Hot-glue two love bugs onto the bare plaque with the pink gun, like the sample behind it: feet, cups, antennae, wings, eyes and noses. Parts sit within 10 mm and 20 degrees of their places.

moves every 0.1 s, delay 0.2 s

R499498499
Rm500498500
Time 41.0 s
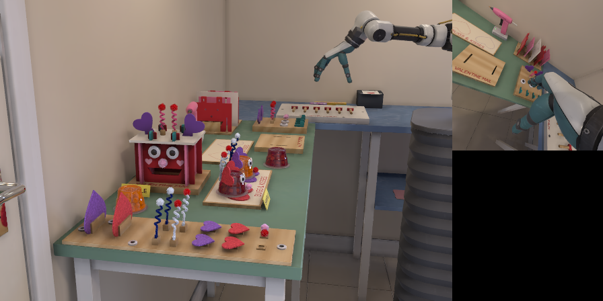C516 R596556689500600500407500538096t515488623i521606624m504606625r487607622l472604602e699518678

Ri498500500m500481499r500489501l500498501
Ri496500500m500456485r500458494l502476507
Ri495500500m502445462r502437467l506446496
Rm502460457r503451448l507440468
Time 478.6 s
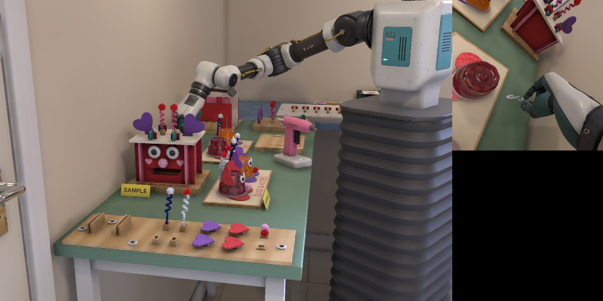C516 R468596628479597516453504412000t515537624i516558625m507544566r490542558l479541553e546540697

R502500508502541505500t500510497i501490497m500501498r500501498
R504499507505541503500t500511496i501489496
R505500507506541500500t500512496i502488496m500500498l500501499
R503502506506540498500t501511496m500500499
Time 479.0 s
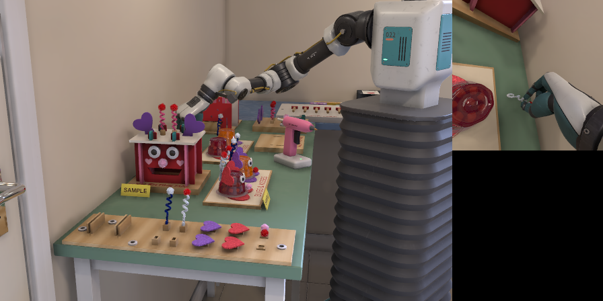C516 R468596632484596524415500447000t516538624i516558625m507545564r490543557l478541552e552554693

R501503507506540498500t501511496
R499504507505535500500i502488496
R498505508505530502500
R498512506504520503500
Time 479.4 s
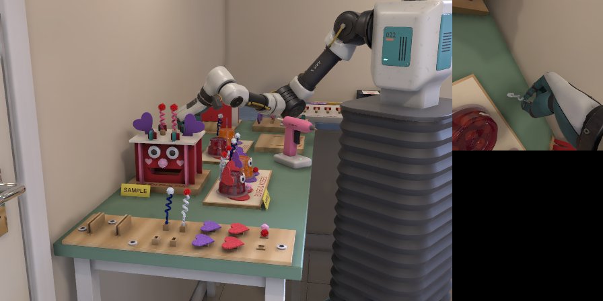C516 R470598635501594534400503497000t516539624i516557625m507545563r490543556l478542551e555574669

R499518504502512502500
R500519502501505501500t500509497i502490496
R501514501t500505499i501493498
R502508500t499504499i500495498m500500501r500500501l501499501
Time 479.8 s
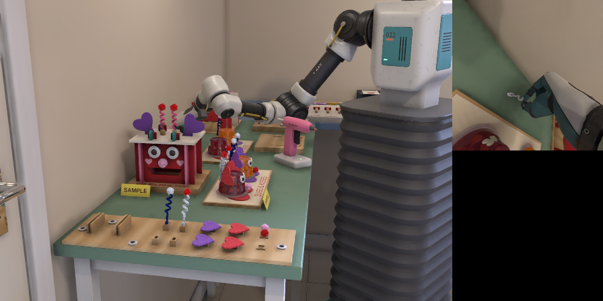C516 R469604638508593536402499522000t516539624i516557625m507545563r490543556l478542551e555578656

Rm500499502r500499501
Rr500499502
Rt500505498l500500501
hold
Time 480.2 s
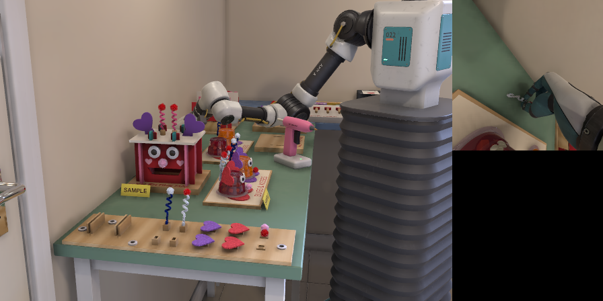C516 R469606638508593537402499522000t515538624i516557625m507544565r490542557l479541552e556579656

Rt500502499i500497499
Rt500500501i500499500r500500499l500500499
Rt500498500i500502500
Rt500496500i500504500
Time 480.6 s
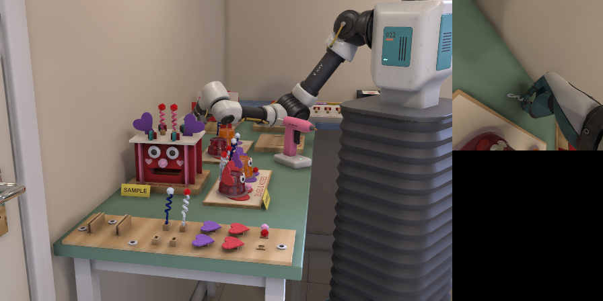C516 R469606638508593537402499522000t515537624i516558625m507544565r490542558l478541553e556579656

Rt500491500i499508500m500500502r500500502l500500502
Rt500492500m500499505r500498503l501498503
Rt500495500i499504500m500500504r500499506l501497503
Rm499501504l501498503
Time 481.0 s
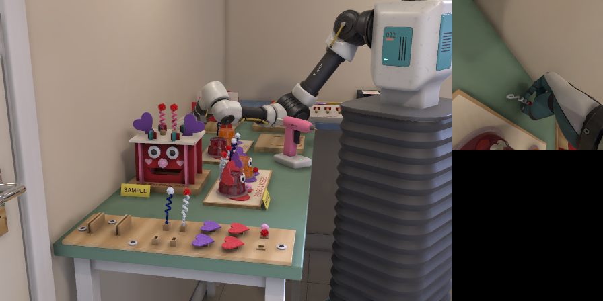C516 R469606638508593537402499522008t515531624i515564625m507544566r490542559l478541553e556579656

R500494498m499501503r500500504l500499503
R500487495l500500502
R499479492m500500502r500500502l500500502
R499473489m500500502
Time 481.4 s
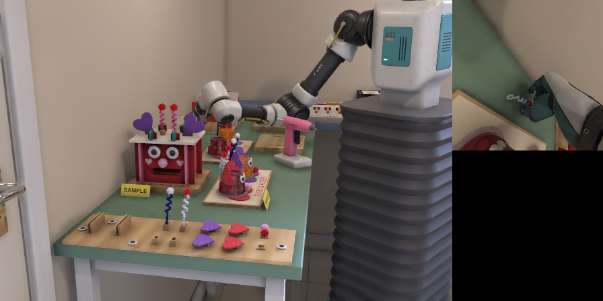C516 R469605637508593537402499522012t515528624i515566626m506544571r490541564l479538557e556579656

R499472489
R500477491m500500502l500501501
R500485495
hold
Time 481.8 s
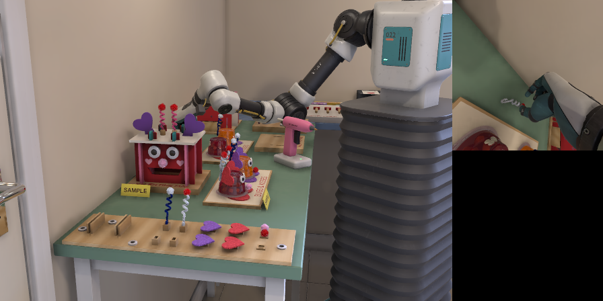C516 R468597634507593537402499522012t515528624i515566626m506544573r490541566l479538559e553577652

hold
hold
hold
R499486492495499503500t500497500i500502500
R496472484488498507500
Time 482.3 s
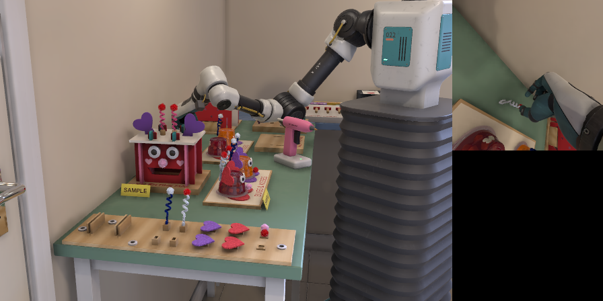C516 R468594633508593537402499522012t515528624i515566626m506544574r490541566l478539559e552577650

R494456475480497510500i500502500
R496448471474498511500
R498441470468501509500
R503439471464505505500
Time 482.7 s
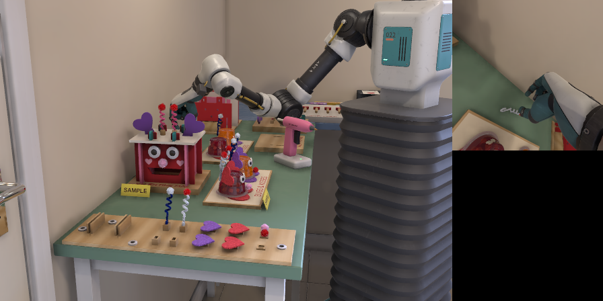C516 R465584626498598520402494520016t515525624i515568626m506544574r490541566l478539559e550575652

R508441474463509499500
R515444477464513494500
R521449483467517488500
R527453489471520483500
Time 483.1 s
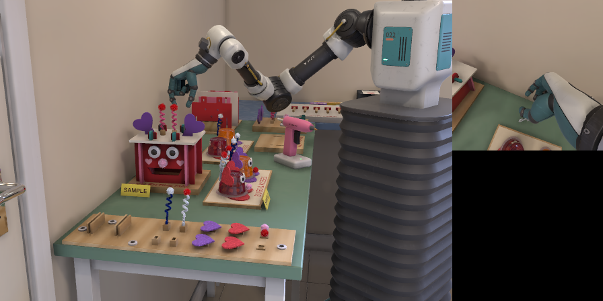C516 R466562614493597476404500529016t515525624i515569626m506544574r490541566l478539559e542565662

R530461497477522480500
R531469502483523479500
R525479505489519482500
R518487506494514486500
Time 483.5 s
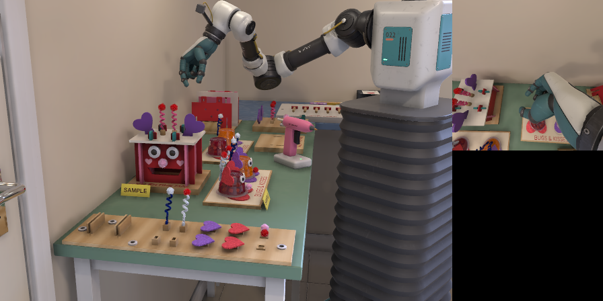C516 R478545609502582442421536549016t515525624i515569626m506544574r490541566l478539559e535544680

R509493504498508492500
hold
hold
R500499498
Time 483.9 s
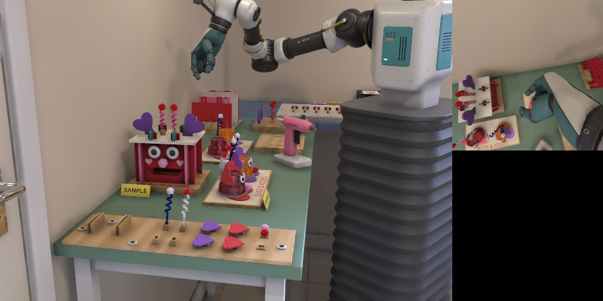C516 R483542611503578438433548557016t515525624i515569626m506544574r490541566l478539559e535535686

hold
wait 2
R500498498
R500498497
hold
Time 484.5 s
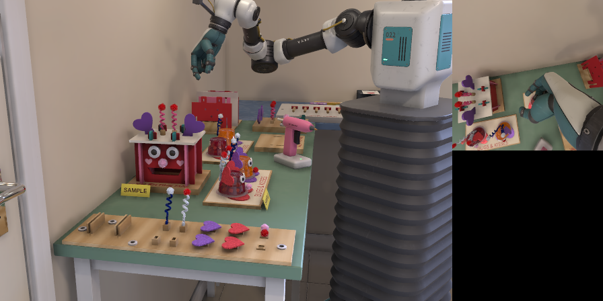C516 R482542611504578438434548557016t515525624i515569626m506544574r490541566l478539559e534536685

hold
hold
hold
B503503501
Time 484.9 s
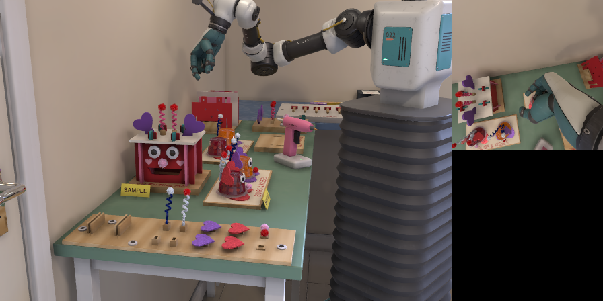C516 R482542611504578438434548557016t515525624i515569626m506544574r490541566l478539559e534537683

B508509504
B514517507
B520524510
B526531513
B531536515
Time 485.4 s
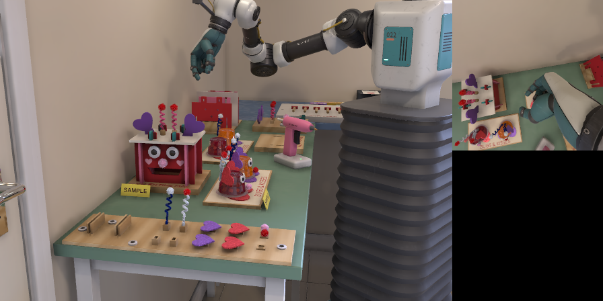C516 R483542606504578437433549556016t515525624i515569626m506544574r490541566l478539559e533537678

B536541517
B539545519
B542550521
B544553522
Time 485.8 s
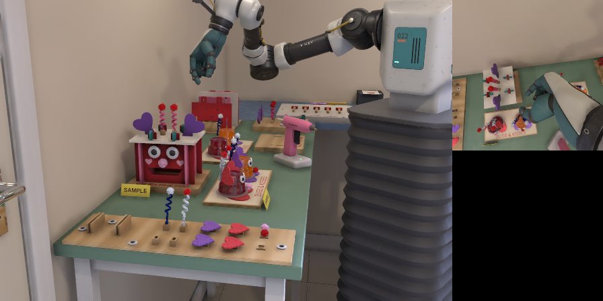C516 R485541576507578438430548553016t515525624i515569626m506544574r490541566l478539559e531537647

B546555523
B547557524
B548558524
B548557523
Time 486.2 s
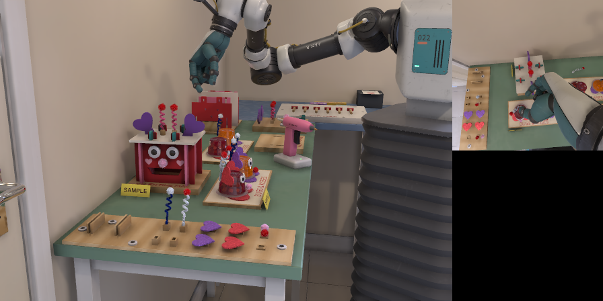C516 R488542543511578439428548549016t515525624i515569626m506544574r490541566l478539559e531537621

B547555523
B545554522
B542550521
B539546519
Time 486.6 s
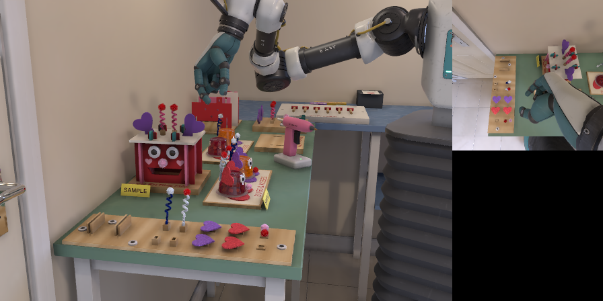C516 R495542503515578440424548544016t515525624i515569626m506544574r490541566l478539559e533537583

B535541517
B530535515
B525529513
B519522510
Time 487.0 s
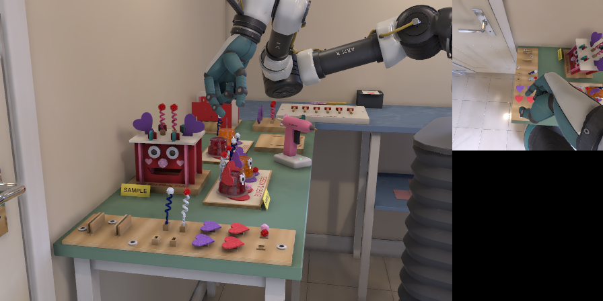C516 R503542469518578441422548540016t515525624i515569626m506544574r490541566l478539559e536537553

B514516506
B508509503
hold
hold
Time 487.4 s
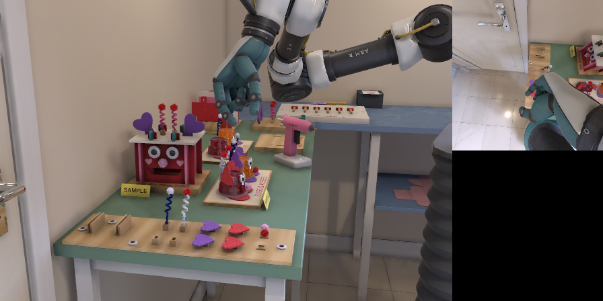C516 R508542452520578441421548538016t515525624i515569626m506544574r490541566l478539559e539536538

hold
hold
hold
hold
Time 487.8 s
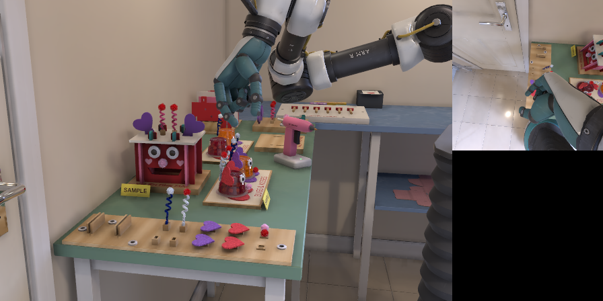C516 R508542452520578441421548537016t515525624i515569626m506544574r490541566l478539559e539537536

hold
hold
hold
hold
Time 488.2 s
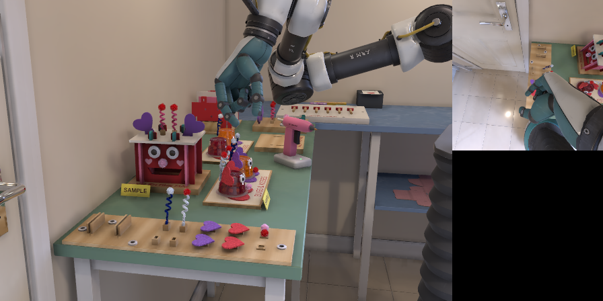C516 R508542452520578441421548537016t515525624i515569626m506544574r490541566l478539559e539537535

hold
R493511502500504494500
R484525506501508487500
R476541517505513482500
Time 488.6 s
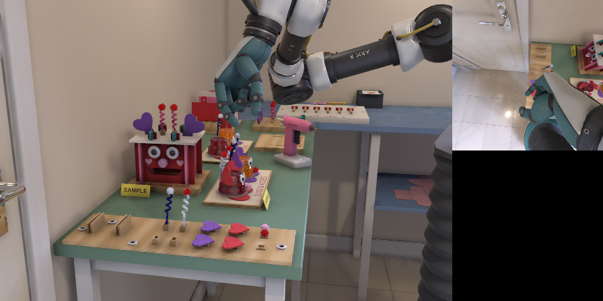C516 R508542452520578441421549537016t515525624i515569626m506544574r490541566l478539559e539537535

R474547527508515481500
R473546540512518483500
R472538548513520487500
R470532553513525490500
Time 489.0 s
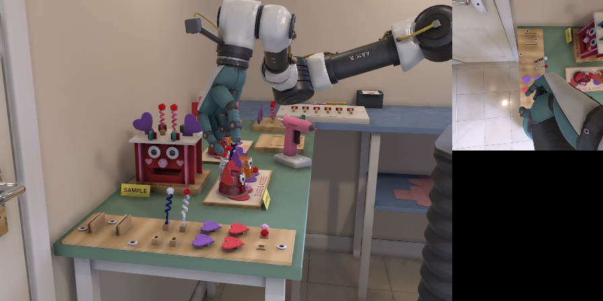C516 R498560461528577443445562556016t515525624i515569626m506544574r490541566l478539559e540538538

R468529553511528492500
R469530550509531494500
R473531546507530495500
R481527536505525497500
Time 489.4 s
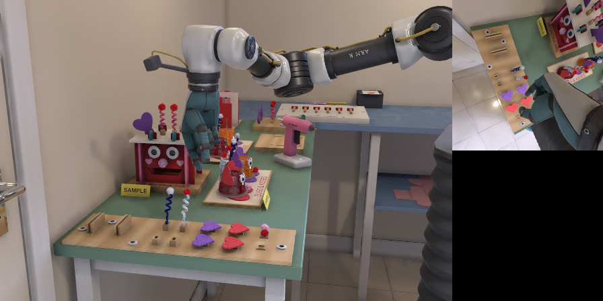C516 R487571479521582446471558576016t515525624i515569626m506544574r490541566l478539559e540535542

R489519525503517499500
R496510513502509500500
hold
hold
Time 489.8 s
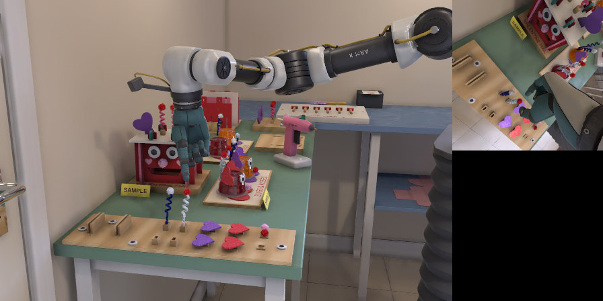C516 R479581491508584446498554584016t515525624i515569626m506544574r490541566l478539559e541534545

hold
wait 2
R502498501
hold
hold
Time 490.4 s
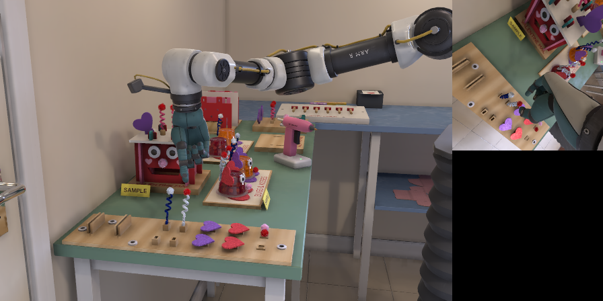C516 R479581492507584447499553585016t515525624i515569626m506544574r490541566l478539559e541534545

R502498500
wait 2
R503506495
R503515490
R504522485
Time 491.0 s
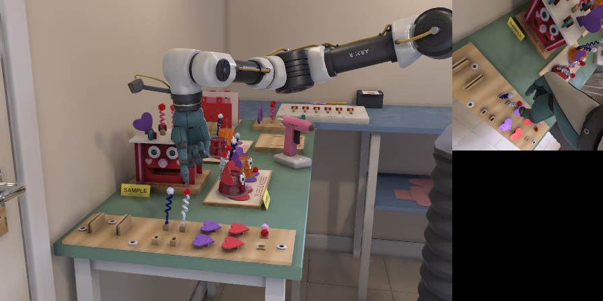C516 R479581492507584447499553585016t515525624i515569626m506544574r490541566l478539559e541533545

R504522485500501501500
R504518488500501501500
R503512492
R502505495
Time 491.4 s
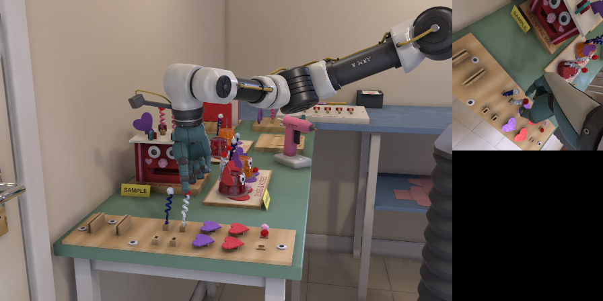C516 R480590487507584447499553585016t515525624i515569626m506544574r490541566l478539559e543544539

hold
hold
hold
hold
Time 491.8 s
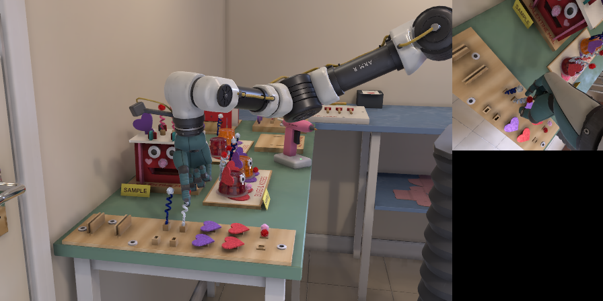C516 R480592485506584447499554584016t515525624i515569626m506544574r490541566l478539559e544548536

hold
R501498501
hold
R501498501
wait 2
Rt500505500i500494500
hold
Rt500505500i500494500
Rt500504500i501494500
Rt500504500i501494500
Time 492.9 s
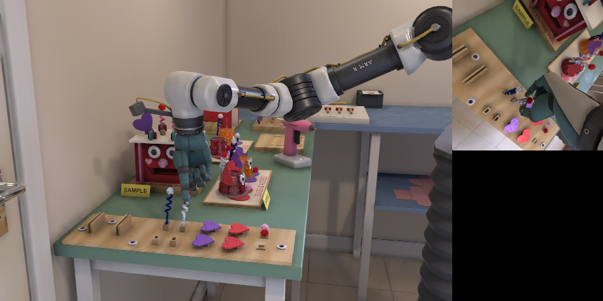C516 R480592485506584447499554584011t515528624i515564626m506544574r490541566l478539559e544548536

Rt500504500i501494500
Rt500504500i501494500
Rt500502500i500497499
Rt501507498i501493497m500500498r500500499l501500499
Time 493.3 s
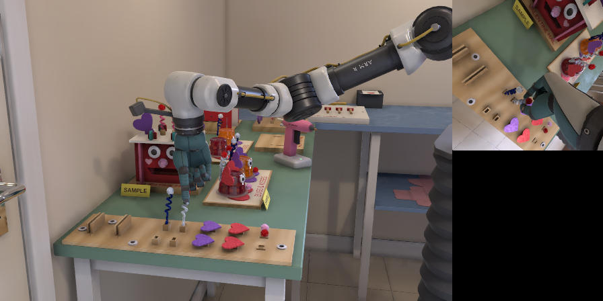C516 R480592485506584447499554584004t515533624i516558626m506544574r490541566l478539559e544548536

Rt501512496i502489495m500500497r500500497l501500497
Rt501513495i502488495m500500497
Rt501513496i502487496m500500497r500500497l501500497
Rm500500497r499500497
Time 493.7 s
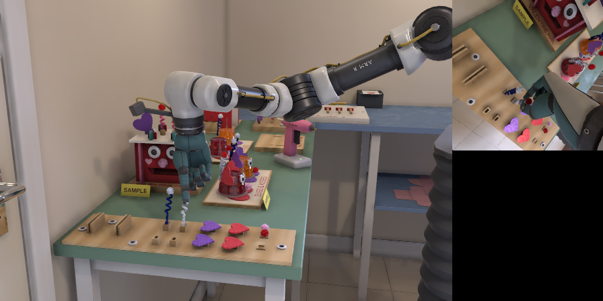C516 R480592485506584447499554584002t515534624i516556625m506544573r490541565l479539558e544548536

Rm500500497l500500498
Rm500500497r500500497l500500498
hold
Rm500500497r500501497l500501498
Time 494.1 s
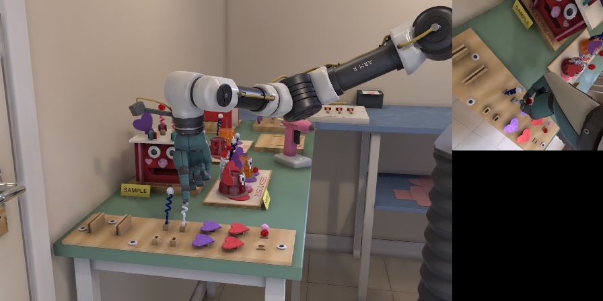C516 R480592486506584447499554584001t515534624i517555626m506544569r490540561l479539555e544548536

hold
Rm500500497l500501498
Rm500500497r500501498l500501499
hold
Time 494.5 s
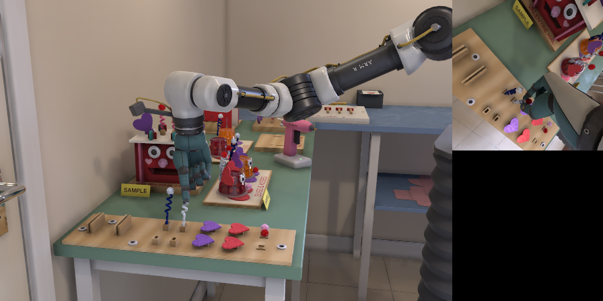C516 R480592486506584447499553584000t515535624i517555626m506544566r490541558l479540552e544548536

hold
R502490499
R502483499
R501477499499499500500
